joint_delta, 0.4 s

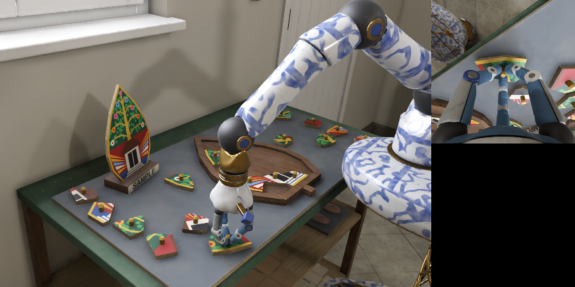R joints -65 53 -1 84 1 44 34, 293 485 40, 0 -1 -100, 87 48 -1, 9, tips 0 -12 148, 11 6 148, -11 6 148. Torso joints 508. Base. Camera -149 1094 653, 56 -69 -45, -75 -65 6

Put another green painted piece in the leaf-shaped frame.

R501491500501500508499491t500508495i488494492m511493492 B500500500
